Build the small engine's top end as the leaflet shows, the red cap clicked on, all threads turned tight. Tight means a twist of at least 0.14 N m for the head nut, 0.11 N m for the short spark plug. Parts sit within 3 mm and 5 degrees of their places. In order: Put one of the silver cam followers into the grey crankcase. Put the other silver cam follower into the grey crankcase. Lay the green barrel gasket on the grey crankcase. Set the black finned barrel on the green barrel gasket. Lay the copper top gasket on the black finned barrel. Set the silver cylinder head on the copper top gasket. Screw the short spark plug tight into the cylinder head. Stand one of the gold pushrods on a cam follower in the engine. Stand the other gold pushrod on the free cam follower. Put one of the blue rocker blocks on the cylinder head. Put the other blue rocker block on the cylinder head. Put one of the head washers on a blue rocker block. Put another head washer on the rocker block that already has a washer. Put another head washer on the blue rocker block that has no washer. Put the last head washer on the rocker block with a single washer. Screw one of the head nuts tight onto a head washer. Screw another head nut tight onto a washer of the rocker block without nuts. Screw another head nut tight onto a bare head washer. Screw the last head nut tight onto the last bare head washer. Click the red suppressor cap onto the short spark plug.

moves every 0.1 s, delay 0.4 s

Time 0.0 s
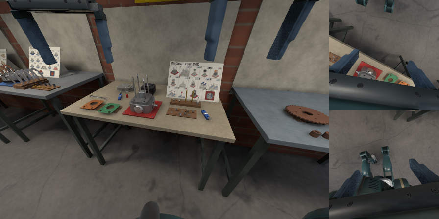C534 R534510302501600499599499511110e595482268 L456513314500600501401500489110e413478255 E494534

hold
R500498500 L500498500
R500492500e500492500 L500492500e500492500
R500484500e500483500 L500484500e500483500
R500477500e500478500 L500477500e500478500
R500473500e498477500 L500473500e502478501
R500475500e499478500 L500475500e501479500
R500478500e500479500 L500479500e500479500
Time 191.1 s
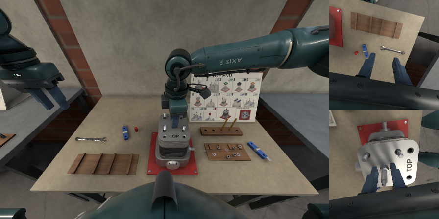C541 R509580319500600501542500409029e582514303 L418556315500600500400500503040e372531263 E500541

R500500500499440499500e502507502
R500500500499441499500
R500501500500441499500
R500501500500449500472
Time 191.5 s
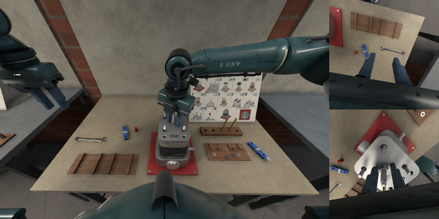C541 R509580319500600501593500464029e582518304 L418556315500600500400500503040e372531263 E500541

R500500500500489500500
R500500500500533500500e500493498
R501500500500555501500
R501500500500559501500
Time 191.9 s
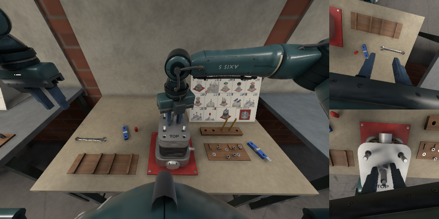C541 R509580319501600500588499547027e583522305 L418556315500600500400500503040e372531263 E500541

R501500500500560500500e498488497
R500500500500560500500
R500500501500559501500
R501499500500559501500
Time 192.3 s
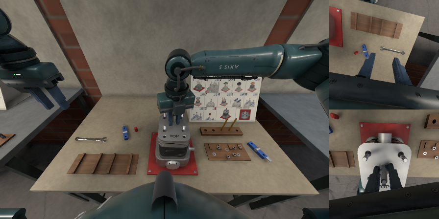C541 R509580319500600500600500504020e583519304 L418556315500600500400500503040e372531263 E500541

R501499500500559501500e498488496
R500499500500559501500
R500499500501560500500
R500499500501560500500e495485495
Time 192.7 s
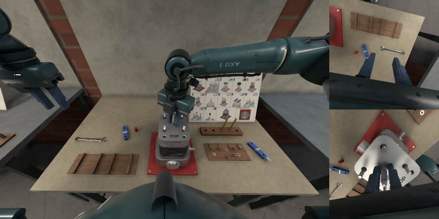C541 R509580319500600500567500426020e582515303 L418556315500600500400500503040e372531263 E500541

R500499500500559501500
R500499500500559501500
R500499500501559501500e494484493
R500499500500559500500
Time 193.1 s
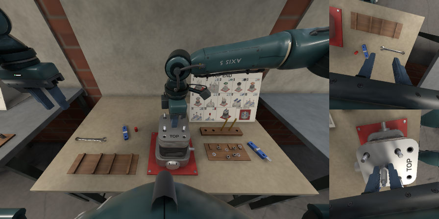C541 R509580319501600500475500403020e580509302 L418556315500600500400500503040e372531263 E500541

R500499500500559500500
R499499500500559501500e492483492
R499499500500559501500
R499499500500559501500
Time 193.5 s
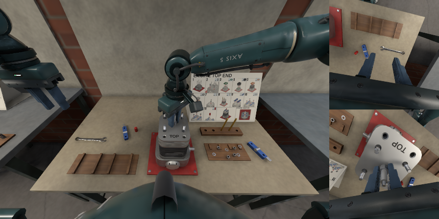C541 R509580319500600500415500447019e578503299 L418556315500600499400500503040e372531263 E500541

R499499500500559501500
R499499500500559501500
R499499500500559501500e486481488
R499499500501555501500
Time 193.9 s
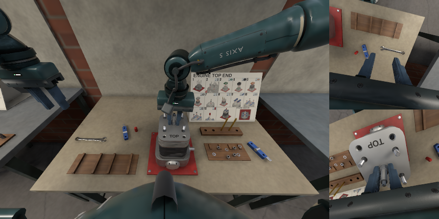C541 R509580319501600500405500530019e574497296 L418556315500600500400500503040e372531263 E500541

R499499500501535501500
R499499500500514500500
hold
hold
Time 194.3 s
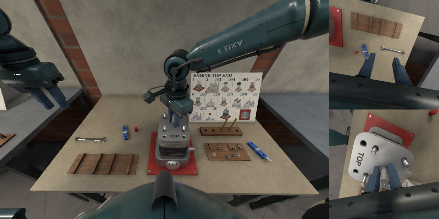C541 R509581319500600500462500592019e569489291 L418556315500600500400500503040e372531263 E500541

R499499500500475500510
R499499500500451500509
R501500500500441499500
R501501500500441499500
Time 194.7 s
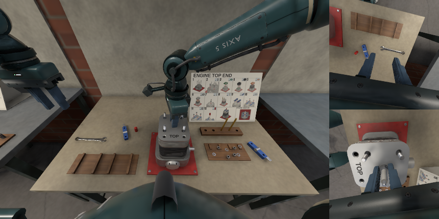C541 R509581319501600500483500598019e568488290 L418556315500600500400500503040e372531263 E500541

R501501500500441499500
R500500500500441499500
R500500500500441500500
R500500500500441500500e508514507
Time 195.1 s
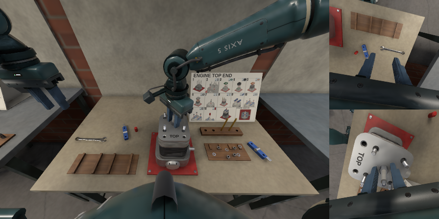C541 R509580319500600500425500566028e573495295 L418556315500600500400500503040e372531263 E500541

R501501500500441499500
R500500500500441499500
R500500500500441499500
R500500500500440499500e505512504
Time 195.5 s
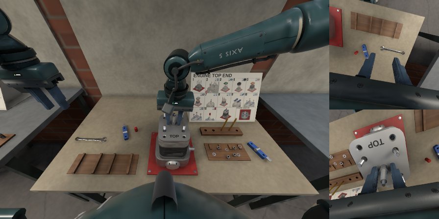C541 R509580319500600500401500485028e578502299 L418556315500600500400500503040e372531263 E500541

R500501500500440500500
R500500500500441500500
R500500500500441499500
R500500500500441499500e502509503
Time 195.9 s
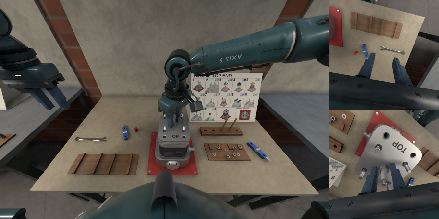C541 R509581319501600500448501415028e580509301 L418556315500600500400500503040e372531263 E500541

R500500500500441499500
R500500500500441499500
R500501499500441499500
R500501500500441500500e501510503
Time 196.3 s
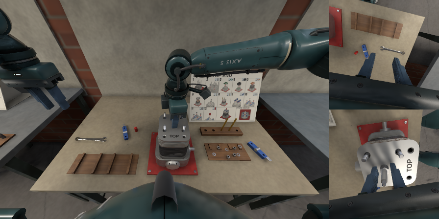C541 R509580319500600500532500405028e581514303 L418556315500600500400500503040e372531263 E500541

R500500500500441499500
R501500500500441499500
R500500500500441499500e501508502
R500500500500448500472
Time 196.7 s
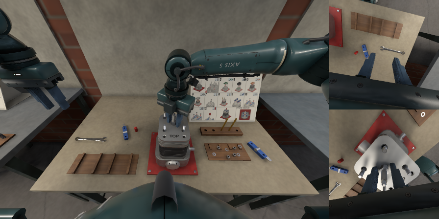C541 R509580319500600501593500464028e582518304 L418556315500600500400500503040e372531263 E500541

R500500500500488500500
R500500500500531500500
R500500501500553500500e498490498
R500500501500557500500
